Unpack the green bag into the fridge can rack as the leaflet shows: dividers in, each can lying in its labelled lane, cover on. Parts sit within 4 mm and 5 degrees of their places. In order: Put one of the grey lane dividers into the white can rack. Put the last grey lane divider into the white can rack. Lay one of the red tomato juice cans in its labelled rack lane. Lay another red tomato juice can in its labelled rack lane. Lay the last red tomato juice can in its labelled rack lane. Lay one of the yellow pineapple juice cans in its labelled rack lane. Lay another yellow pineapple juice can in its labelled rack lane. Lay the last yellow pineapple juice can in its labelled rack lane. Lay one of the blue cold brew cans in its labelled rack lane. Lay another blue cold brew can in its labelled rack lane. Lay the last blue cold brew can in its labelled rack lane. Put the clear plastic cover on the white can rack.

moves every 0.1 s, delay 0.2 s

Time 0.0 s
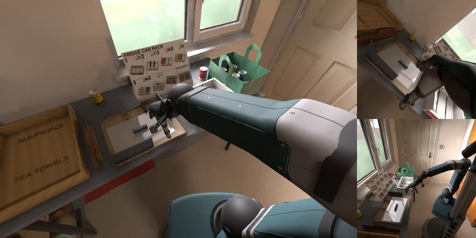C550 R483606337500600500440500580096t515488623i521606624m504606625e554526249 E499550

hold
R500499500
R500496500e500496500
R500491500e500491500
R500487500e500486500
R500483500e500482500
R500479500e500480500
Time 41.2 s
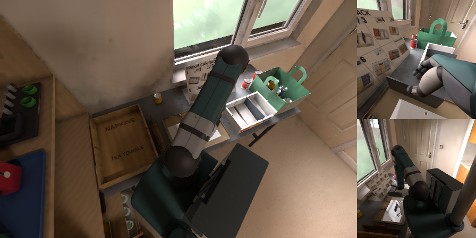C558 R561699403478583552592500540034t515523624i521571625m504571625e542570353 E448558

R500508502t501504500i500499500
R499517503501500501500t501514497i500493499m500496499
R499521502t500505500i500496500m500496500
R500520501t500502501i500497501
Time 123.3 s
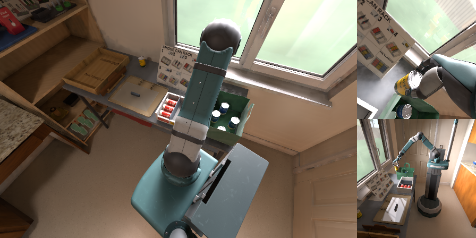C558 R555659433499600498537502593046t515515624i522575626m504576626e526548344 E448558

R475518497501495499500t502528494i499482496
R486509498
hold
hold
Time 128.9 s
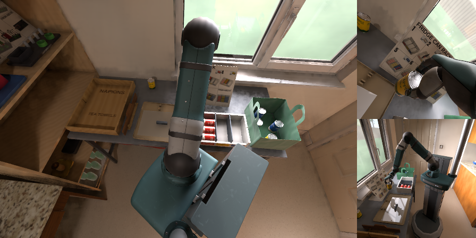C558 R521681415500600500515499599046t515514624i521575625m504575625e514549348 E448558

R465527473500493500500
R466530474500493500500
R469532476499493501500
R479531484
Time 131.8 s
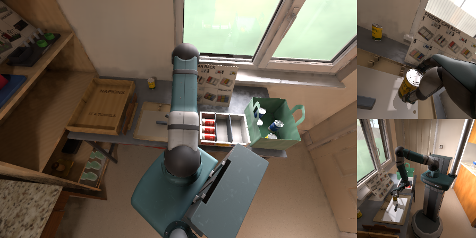C558 R500709396473593526539486591076t515501625i521592625m504593626e506577366 E448558

R503509497513515519500t500504500i500495500m500495500
R502509497513514520500
R501510497513513520500t500504500
R501511498513511521500t500504500i500498500
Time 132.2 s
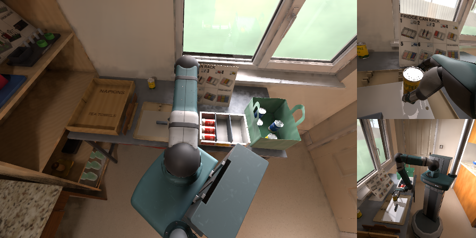C558 R500712396458576549563485576072t515503625i521590625m504590626e508591370 E448558

R501511498512510521500t500513500i500492500m501496499
R501510499511508518500t500509500i500490500m500489500
R501508499509506515500t500510500i500488500m500488500
R501505499505503509500t500503500i500495500m500489500
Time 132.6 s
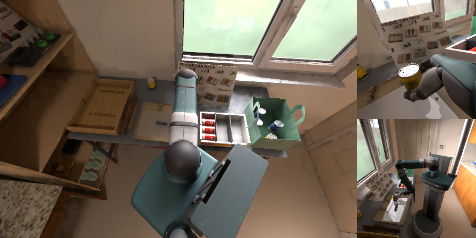C558 R500715395447551568578495563058t515512625i521584625m504586625e508608372 E448558

Rt500508499i500495499m500500499
Rt501524495i500487497m500496498
Rt502538489i499478495m500491497
R500498500t502538489i499476495m500489498
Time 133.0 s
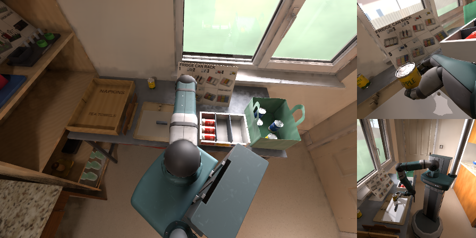C558 R500717395445540574580500560050t516514625i521578625m504579625e508616372 E448558

R501490501t502539488i499473494m500486497
R502480500498500498500i500472493
R509472497493499491500
R517468493487498484500t505539487
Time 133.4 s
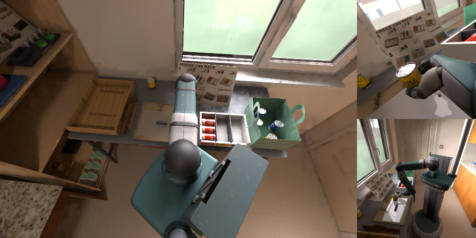C558 R500714395446541573580500560047t514517624i521578625m504579625e508614372 E448558

R523467491483497481500t505538488i499474494
R525468491481495480500
R527470490480493480500t505536489i499475494m501487497
R528472489479492480500t504535489i499476494m501488497
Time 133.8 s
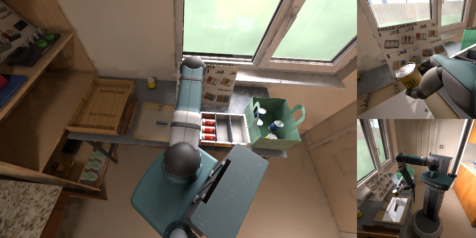C558 R508702392456566561577494563047t514516624i521578625m504579625e514592370 E448558

R530474488479490482500t504534490
R533475487479489483500i499477495
R536478486479488483500t504533491
R540482484479486484500
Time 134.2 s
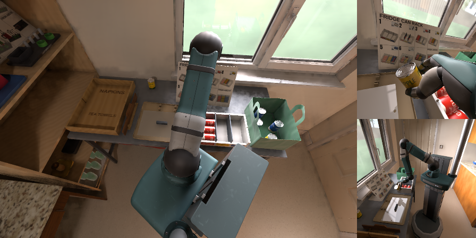C558 R521691387473591532567493574047t515516624i521578625m504579625e521562357 E448558

R544485482479485485500
R546487480479484487500
R548488478480483488500
R549490477481482489500
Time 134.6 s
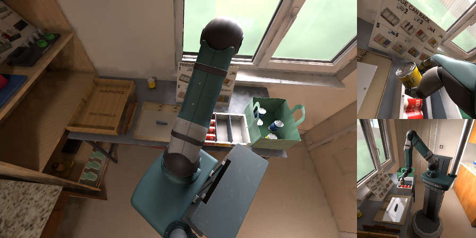C558 R539684378492600499549504587047t516516625i521578625m504578625e526545341 E448558

R548496476482480490500
R546503476483478492500
R542513476484477493500
R536521479486478495500
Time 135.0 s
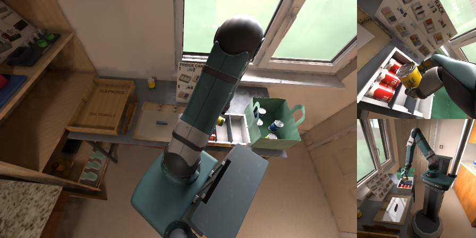C558 R559682368511596473525523594047t517516625i521578625m504578625e533540331 E448558

R524525485491485497500
R513524492495492498500
R505515496t501533491m500489498
R502505499
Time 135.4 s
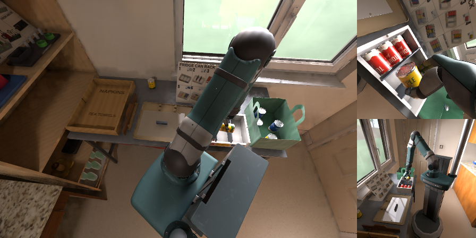C558 R572690360526589462502538592047t517516625i521578625m504578625e542547332 E448558

hold
hold
R501505500502500498500
R501510500503499497500t502532491i500478495
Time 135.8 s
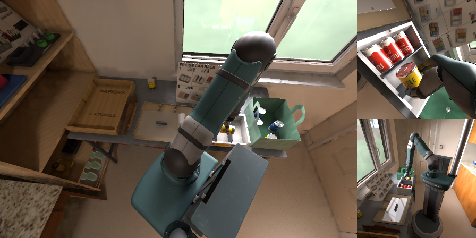C558 R573693360527589462501539592047t516516624i521578626m504578625e545550334 E448558

R500511500
R500510500501500499500
R502508500i499478495
R504506500
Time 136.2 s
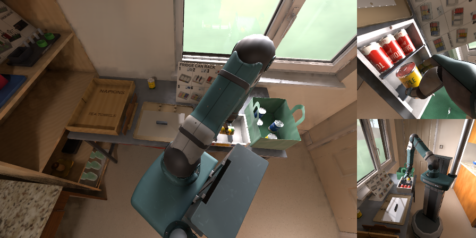C558 R573697360530589465501537593047t516516624i522578626m504579625e547553336 E448558

R503508500501500499500
R500510499502500498500
R499507500
hold
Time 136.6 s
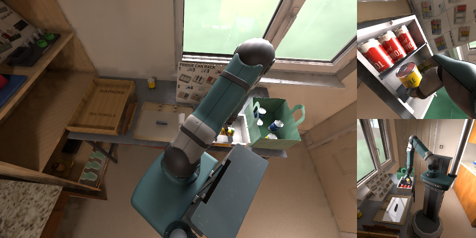C558 R574701360531589466502536593047t516516624i521578626m504579625e549556337 E448558

hold
hold
R499508499504501497500
R497517499508501493500
R497522499509500492500
